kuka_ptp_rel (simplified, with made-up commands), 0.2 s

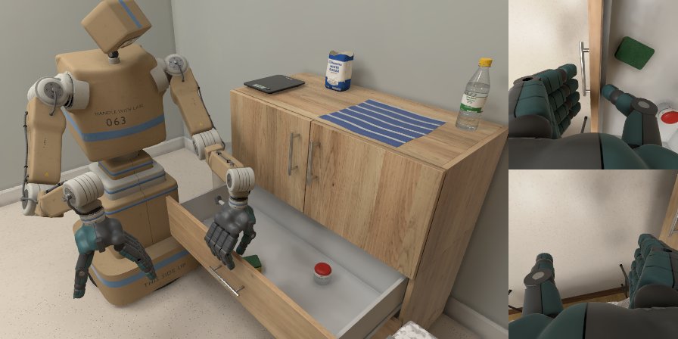R joints 43 28 95 30 -110 -59, 645 -302 259, 20 3 -98, 25 96 8, 156, tips 0 -96 181, 43 93 184, 14 93 184, -14 93 184, -43 93 184. L joints 64 2 53 15 -97 -72, 700 62 176, 0 -14 -99, -1 99 -14, 45, tips 0 31 178, 43 -40 183, 14 -40 183, -14 -40 183, -43 -40 183. Torso joints 194. Camera 1462 -490 1013, -67 56 -49, 64 76 0

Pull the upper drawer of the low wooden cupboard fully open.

R: PTP_REL {A1 0.00, A2 -0.02, A3 -0.08, A4 -0.05, A5 0.05, A6 -0.10}
L: PTP_REL {A1 0.43, A2 1.20, A3 5.43, A4 1.04, A5 -5.93, A6 3.09}
L: GRIP(70.1)
L: SET_thumb({thumb_x 0.0, thumb_y 23.2, thumb_z 3.0})
L: SET_index({index_x 0.0, index_y -10.5, index_z 0.0})
L: SET_middle({middle_x 0.0, middle_y -10.5, middle_z 0.0})
L: SET_ring({ring_x 0.0, ring_y -10.5, ring_z 0.0})
L: SET_little({little_x 0.0, little_y -10.5, little_z 0.0})
